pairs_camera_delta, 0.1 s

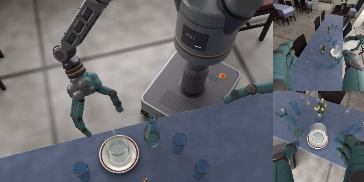R -159 126 1491, 41 84 35, -79 52 -33, 160, tips 0 -95 232, 37 93 235, 0 93 235, -37 93 235. L 388 110 1078, -72 66 22, -56 -74 38, 202, tips 0 120 232, 37 -117 234, 0 -117 234, -37 -117 234. Camera 1591, -2 -51 -86

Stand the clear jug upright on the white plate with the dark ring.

done
